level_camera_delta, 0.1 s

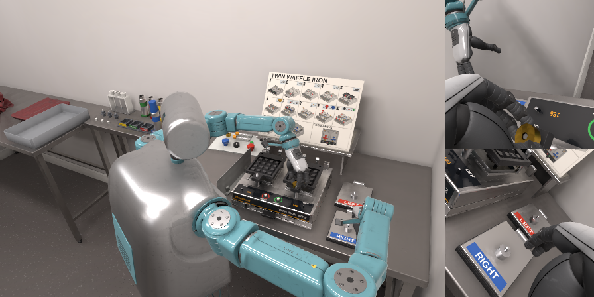R 357 796 688, 1 100 0, 29 0 96, 96, tips 15 -24 117, 21 117 118, 4 117 118. L 210 761 912, 1 100 -1, -44 1 90, 16, tips 19 -31 124, 25 -63 126, 4 -61 125. Base. Camera 909, -5 54 84, 100 9 0

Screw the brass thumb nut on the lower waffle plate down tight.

R500500500t499501500i500500500m500501500 L501500500500501500485t498482493i498511496m501509496
